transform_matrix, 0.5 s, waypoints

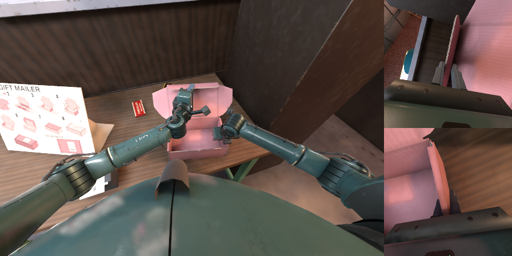R 491 -182 799, 37 -1 -93, 0 -100 1, 9. L 604 -52 1003, 94 -33 -3, -4 0 -100, 18. Base. Head -5 52. Camera 101 -6 1386, 62 -6 -78, -9 -100 0
right matrix: 0.929 -0.003 0.371 0.491 0.000 -1.000 -0.007 -0.182 0.371 0.007 -0.929 0.799; gripper: 0.009
left matrix: -0.326 -0.035 0.945 0.604 -0.945 0.001 -0.326 -0.052 0.010 -0.999 -0.034 1.003; gripper: 0.018
base: 0.000 0.000 0.000
head: -0.092 0.902

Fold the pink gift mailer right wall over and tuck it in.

right matrix: 0.922 -0.002 0.387 0.490 0.002 -1.000 -0.008 -0.182 0.387 0.008 -0.922 0.780; gripper: 0.000
left matrix: -0.316 -0.164 0.935 0.539 -0.948 0.008 -0.319 -0.051 0.045 -0.986 -0.158 1.028; gripper: 0.044
